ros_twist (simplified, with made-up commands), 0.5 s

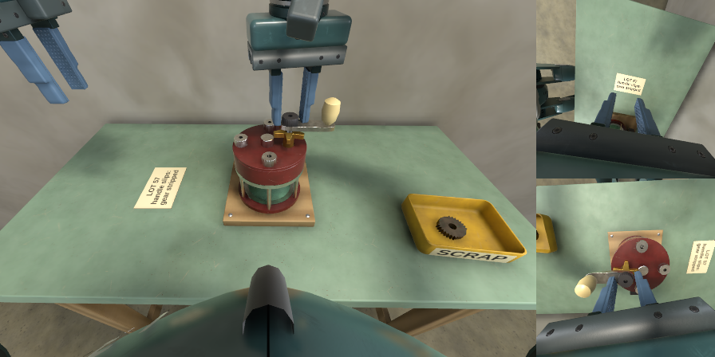R 407 -33 191, 0 0 -100, -18 98 0, 32. L 406 276 232, 0 0 -100, 100 -2 0, 34. Base. Head 0 46. Camera 110 0 357, 70 0 -72, 0 -100 0

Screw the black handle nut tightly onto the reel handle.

right_twist: {linear: {x: -0.001, y: 0.000, z: -0.001}, angular: {x: 0.00, y: 0.01, z: 2.23}}
right_gripper: {position: 0.032}
left_twist: {linear: {x: 0.000, y: 0.000, z: 0.000}, angular: {x: 0.00, y: 0.00, z: 0.00}}
left_gripper: {position: 0.034}
cmd_vel: {linear: {x: 0.000, y: 0.000}, angular: {z: 0.000}}
head: {pan: 0.00, tilt: 0.00}
